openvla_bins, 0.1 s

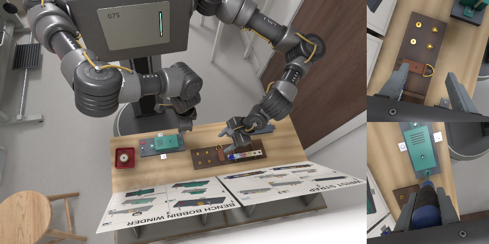R -5 18 913, -5 44 90, -16 -89 42, 29. L 169 85 980, -45 49 75, -26 -87 41, 60. Base. Camera 1002, 5 -44 -90

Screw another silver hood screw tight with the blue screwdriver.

128 128 127 130 109 90 3 128 128 128 128 128 128 138 128 128 128
